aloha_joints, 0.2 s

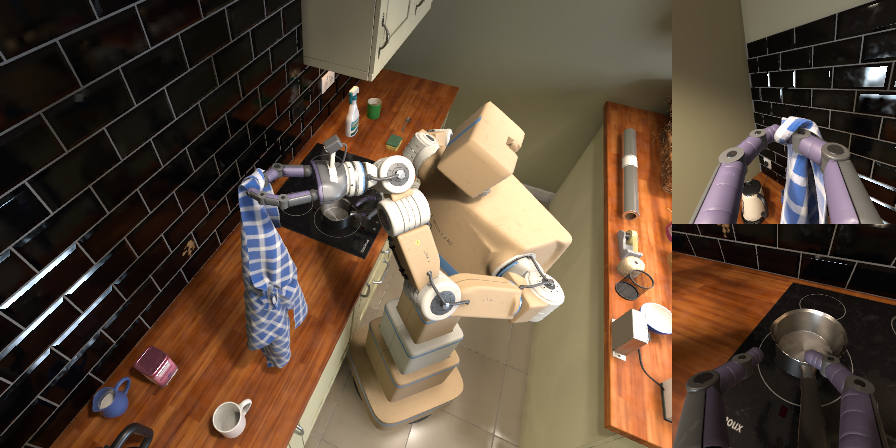R joints -63 38 -36 137 70 -6 104, 165 -403 1038, 80 -34 -49, -39 -92 0, 44, tips 0 -31 146, 0 30 147. L joints 104 -7 -26 67 -17 -76 134, 589 66 1734, 99 -12 6, -12 -99 0, 0, tips 0 6 147, 0 -9 148. Torso joints 689. Camera 625 515 2165, -24 -60 -77, -94 34 3
[1.816, -0.129, -0.446, 1.168, -0.300, -1.324, 2.331, 0.00, 0.000, 0.006, 0.147, 0.000, -0.009, 0.148, -1.092, 0.667, -0.631, 2.395, 1.225, -0.113, 1.821, 0.35, 0.000, -0.031, 0.146, 0.000, 0.030, 0.147, 0.689]

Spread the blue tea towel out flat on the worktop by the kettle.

[1.831, -0.160, -0.481, 1.137, -0.263, -1.278, 2.337, 0.00, 0.000, -0.023, 0.129, 0.000, 0.033, 0.120, -1.026, 0.742, -0.634, 2.434, 1.133, -0.152, 1.770, 0.35, 0.000, -0.031, 0.146, 0.000, 0.031, 0.147, 0.689]
